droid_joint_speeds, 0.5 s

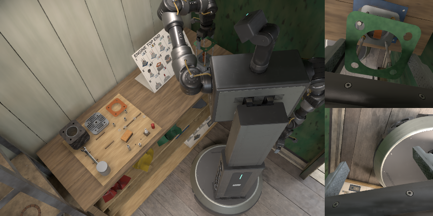R joints 17 28 -123 58 0 -25 -136, 107 -323 538, 0 0 -100, -97 26 0, 110. L joints 107 16 -116 94 -67 15 31, 549 138 1113, 1 -1 -100, 68 -73 1, 107. Torso joints 891. Base. Camera -637 315 2332, 52 7 -85, -2 -100 -9

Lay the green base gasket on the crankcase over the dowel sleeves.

[0.00, 0.00, 0.00, 0.00, 0.00, 0.00, 0.00, 0.00, -0.27, -0.04, -0.08, -0.11, 0.13, -0.22, -0.06, 0.05, 0.000, 0.000, 0.000, 0.000]
